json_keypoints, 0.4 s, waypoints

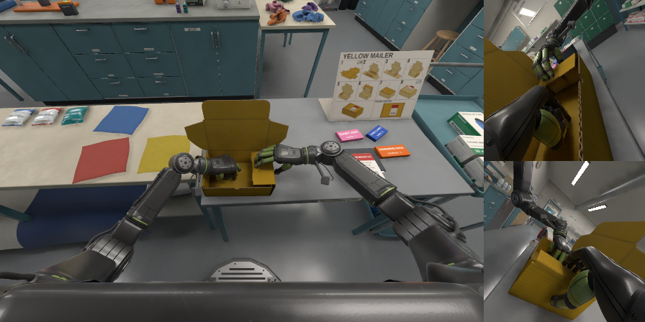R 464 -90 869, 4 61 -79, 6 79 61, 66, tips 15 6 125, 21 86 126, 4 88 125, -12 84 122, -27 86 109. L 458 27 815, 11 -32 -94, -28 90 -34, 0, tips 21 -44 80, 18 -43 123, 6 -43 74, -10 -40 66, -22 -38 60. Base. Head 0 54. Camera 95 -2 1429, 59 0 -81, 0 -100 0
{"right": {"points": [460.2, -163.3, 963.3, 462.0, -123.6, 842.2, 466.8, -56.1, 894.8], "thumb": [14.8, 5.9, 125.3], "index": [20.7, 85.5, 125.9], "middle": [4.1, 87.6, 125.3], "ring": [-12.3, 84.4, 121.8], "little": [-27.3, 86.1, 109.4]}, "left": {"points": [445.2, 65.2, 927.9, 455.1, 35.9, 811.5, 460.8, 18.0, 818.2], "thumb": [21.1, -43.9, 80.2], "index": [18.1, -42.9, 122.5], "middle": [5.9, -43.5, 74.3], "ring": [-9.7, -40.0, 66.3], "little": [-22.2, -38.4, 59.5]}, "base": [0.0, 0.0, 0.000], "head": [-0.001, 0.944]}

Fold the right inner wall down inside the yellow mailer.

{"right": {"points": [461.3, -156.1, 960.1, 462.0, -122.5, 838.1, 467.1, -56.0, 882.8], "thumb": [14.7, 8.9, 125.6], "index": [20.8, 83.5, 125.9], "middle": [4.1, 87.0, 125.3], "ring": [-12.2, 82.8, 121.8], "little": [-27.3, 85.1, 109.4]}, "left": {"points": [443.5, 66.6, 918.9, 452.2, 39.0, 802.0, 457.9, 20.9, 808.4], "thumb": [21.7, -44.7, 80.5], "index": [19.9, -34.3, 117.9], "middle": [5.9, -43.4, 74.6], "ring": [-10.0, -39.9, 66.2], "little": [-22.0, -38.0, 60.0]}, "base": [0.0, 0.1, 0.000]}
